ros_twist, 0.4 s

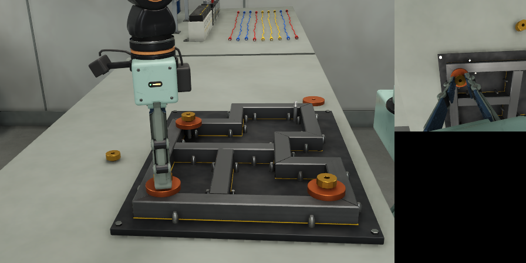R 471 146 925, 0 0 -100, 22 -97 0, 28. Base. Camera 318 793 1251, 13 -92 -37, -99 -13 -5

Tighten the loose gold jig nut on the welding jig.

twist: {linear: {x: 0.000, y: -0.001, z: -0.001}, angular: {x: 0.01, y: 0.01, z: -2.03}}
gripper: {position: 0.000}
cmd_vel: {linear: {x: 0.000, y: 0.000}, angular: {z: 0.000}}
